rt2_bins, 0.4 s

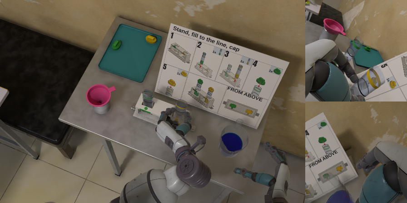R 694 -2 109, 11 84 -53, 99 -13 0, 119, tips 21 -12 152, 30 126 155, 6 129 154. L 627 288 128, 81 35 -47, 43 -90 9, 17, tips 21 -32 153, 23 -82 154, 9 -56 79. Camera 226 3 1281, 29 30 -91, 71 -70 -1

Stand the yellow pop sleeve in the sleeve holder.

0 128 128 128 128 128 128 0 128 128 128 128 128 128 128 128 128 129 129 120 128 128 128 252 129 127 128 128 128 128 128 128 128
